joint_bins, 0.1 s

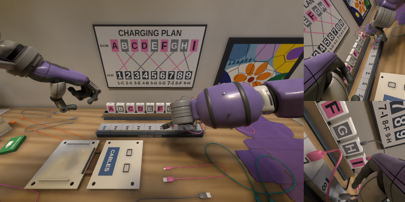R joints 135 32 -119 108 42 -91 77, 583 -201 79, 8 -59 -81, 99 -5 13, 14, tips 16 26 125, 15 66 125, 6 45 76, -10 40 66. L joints 123 69 -62 118 101 -78 6, 459 201 253, 0 0 -100, -70 72 -1, 15, tips 17 -26 106, 17 -68 107, 6 -43 74, -10 -40 66. Torso joints 341. Base. Head 0 33. Camera 200 0 441, 84 0 -54, 0 -100 0

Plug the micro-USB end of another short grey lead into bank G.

128 128 128 129 128 128 126 36 128 128 128 128 128 128 128 128 128 128 128 128 128 128 128 128 128 128 128 39 128 128 128 128 128 128 128 128 128 128 128 128 128 128 128 128 128 128
